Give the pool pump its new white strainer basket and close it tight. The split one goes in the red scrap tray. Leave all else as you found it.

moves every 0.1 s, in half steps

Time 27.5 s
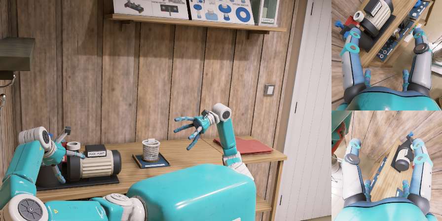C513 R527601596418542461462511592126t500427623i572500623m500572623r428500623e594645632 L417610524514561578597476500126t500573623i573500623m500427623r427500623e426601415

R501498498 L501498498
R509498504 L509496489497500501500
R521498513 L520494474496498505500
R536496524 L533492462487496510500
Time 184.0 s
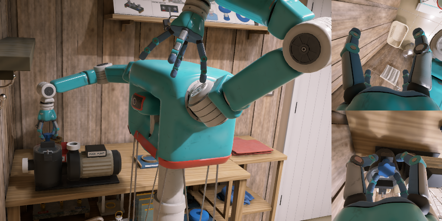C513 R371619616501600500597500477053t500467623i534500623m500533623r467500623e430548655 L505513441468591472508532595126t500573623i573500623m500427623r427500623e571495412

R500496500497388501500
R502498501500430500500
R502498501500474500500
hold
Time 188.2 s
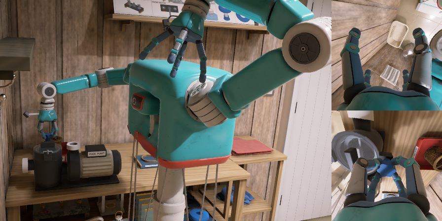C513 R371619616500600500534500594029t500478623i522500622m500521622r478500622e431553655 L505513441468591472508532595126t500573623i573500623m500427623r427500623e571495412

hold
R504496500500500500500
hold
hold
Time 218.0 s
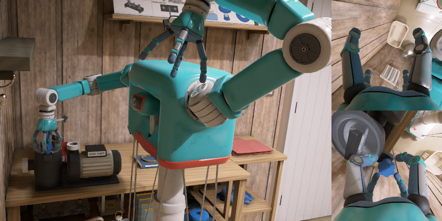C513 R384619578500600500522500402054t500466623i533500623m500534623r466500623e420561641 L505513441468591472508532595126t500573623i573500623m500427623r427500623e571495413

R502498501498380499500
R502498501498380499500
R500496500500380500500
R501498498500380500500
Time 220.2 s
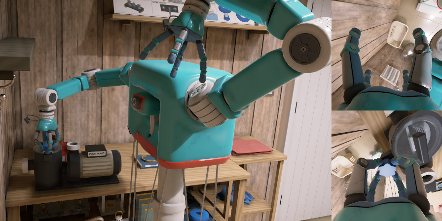C513 R383619578500600500585500553030t500479622i522500622m500522622r479500622e418554641 L505513441468591472508532595126t500573623i573500623m500427623r427500623e571495413

R504496502500572500500
R504496502500596500500t500516492i475500487m500475487
R504496502502608501500t500519490i473500485m500473485r525500486
R506496502502612501500t500521488i469500481m500470481r529500482
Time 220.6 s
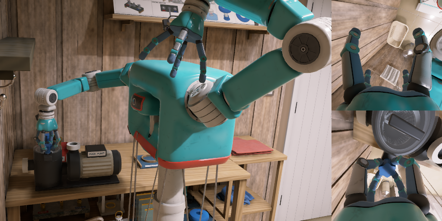C513 R383619578500600500599500484030t500479622i522500622m500522622r479500622e419556642 L505513441468591472508532595126t500573623i573500623m500427623r427500623e571495413

R506496502500612500500t500523487i467500479m500467479r531500480
R506496502500612500500
R506496500500612500500
R506496500502612501500m500468480
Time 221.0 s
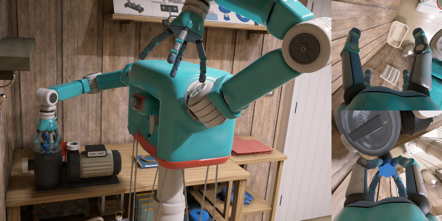C513 R383619579499600500554500416029t500479622i522500622m500522622r479500622e420559642 L505513441468591472508532595126t500573623i573500623m500427623r427500623e571495413

R504496500501612498500
R504496500500612500500e503508499
R504496500500612500500
R504496500500610500500t500522487i468500480r531500481
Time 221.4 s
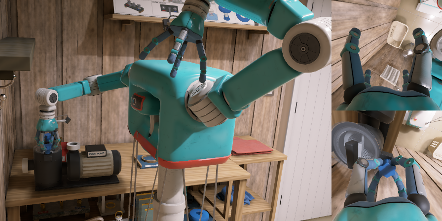C513 R384619579500600500474500403029t500479622i522500622m500522622r479500622e421561642 L505513441468591472508532595126t500573623i573500623m500427623r427500623e571495412

R504496500500612500500
R503496499500612500500
R503496499501612498500
R503496499500612500500
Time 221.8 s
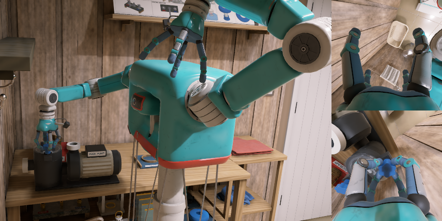C513 R384619579500600500411500454029t500479622i522500622m500522622r479500622e422565641 L505513441468591472508532595126t500573623i573500623m500427623r427500623e571495412

R503496499502612501500
R502496501500610500500
R502496501500612500500
R502496501500612500500
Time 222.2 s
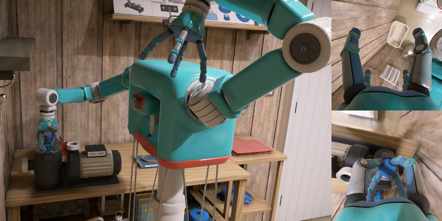C513 R384619579500600500403500525029t500479622i522500622m500522622r479500622e423570640 L505513441468591472508532595126t500573623i573500623m500427623r427500623e571495412

R500496500500612500500
R499496502502612501500
R501496503502612501500
R501496503500612500500e508520492
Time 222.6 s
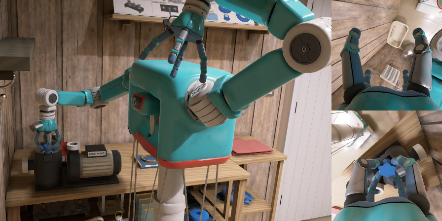C513 R384619578500600500463500593029t500479622i522500622m500522622r479500622e425576638 L505513440468591473508532595126t500573623i573500623m500427623r427500623e571495412

R501496503500586500500
R501496503500544500500
hold
hold
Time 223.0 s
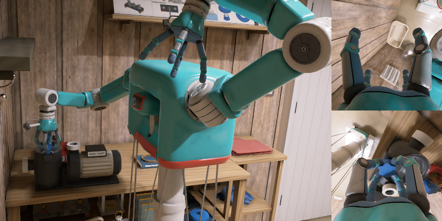C513 R384619578500600500492500600029t500479622i522500622m500522622r479500622e426578637 L505513440468591472508532595126t500573623i573500623m500427623r427500623e571495412

Rt500517491i475500486m500475487r524500487
R501496503500496500500t500506498i491500497m500491497r509500497
R501496503500492500500t500499500i501500500m500501500r499500500
R501496503500484500500t500498500i502500500m500502500r498500500
R501498503500458500500t500497500i503500500m500503500r497500500
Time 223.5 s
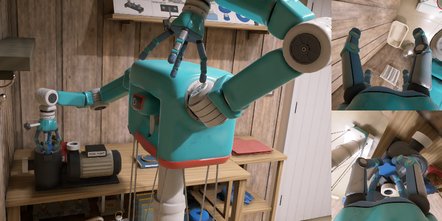C513 R384619578500600500486500599034t500476623i524500623m500524623r477500623e426577637 L505513441468591472508532595126t500573623i573500623m500427623r427500623e571495412

R501498503500426500500t500497500i503500500m500504500r497500500
R502498501500402500500t500491500i508500500m500509500r491500500
R502498501500388500500t500491499i508500500
R501496498500382500500t500494500r493500500
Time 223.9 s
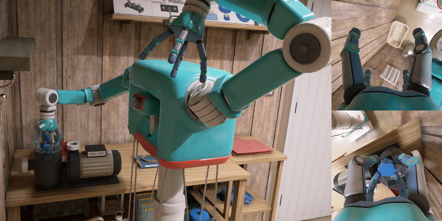C513 R384619579500600500427500569050t500468623i530500623m500531623r470500622e424573639 L505513441468591472508532595126t500573623i573500623m500427623r427500623e571495412

R500496500500378500500
R501498498498380499500
R502498501499380497500
R502498501501380498500
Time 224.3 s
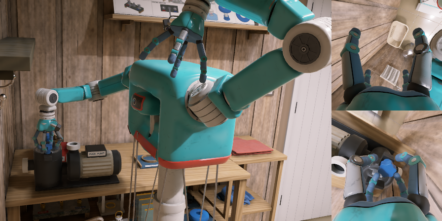C513 R384619579500600500401500485054t500466623i533500623m500534623r467500623e422567640 L505513441468591472508532595126t500573623i573500623m500427623r427500623e571495412

R500498500500380500500
R501498498498380499500
R502498501498380499500
R501498503500380500500
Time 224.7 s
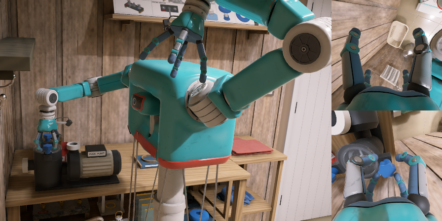C513 R384619579500600500440500420054t500466623i533500623m500534623r467500623e421563641 L505513441468591472508532595126t500573623i573500623m500427623r427500623e571495412

R502496501500380500500
R502496501500380500500
R501498498498380499500
R501498498498380499500
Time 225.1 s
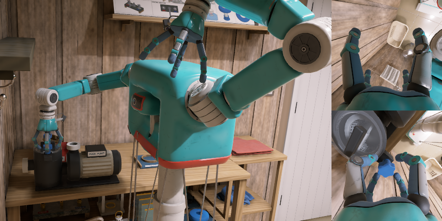C513 R384619579500600500536500407054t500466623i533500623m500534623r467500623e420559642 L505513441468591472508532595126t500573623i573500623m500427623r427500623e571495412

R502498501500380500500
R502498501500380500500
R500498500498380499500
R500498500498380499500
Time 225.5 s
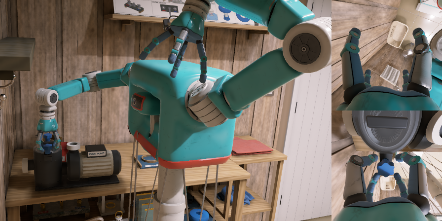C513 R384619579500600500591500460054t500466623i533500623m500534623r467500623e419557642 L505513441468591472508532595126t500573623i573500623m500427623r427500623e571495412

R500496500500380500500
R502498501500380500500
R502498501498388499500
R502498501498430499500
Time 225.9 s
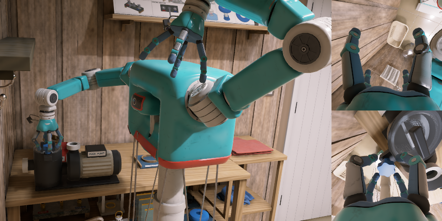C513 R384619579500600500584500554054t500466623i533500623m500534623r467500623e418554642 L505513441468591472508532595126t500573623i573500623m500427623r427500623e571495412

R500496500500474500500
hold
R502498501
Rt500504500i496500500m500497500r503500500
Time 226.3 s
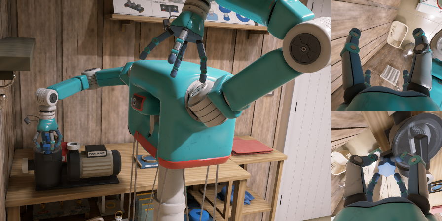C513 R384619579500600500577500563054t500466623i533500623m500534623r467500623e418554642 L505513441468591472508532595126t500573623i573500623m500427623r427500623e571495412

Rt500512500i489500500m500489500r511500500
Ri489500500
Ri490500500m500489500r511500500
Rt500506497i491500496m500491496r509500496
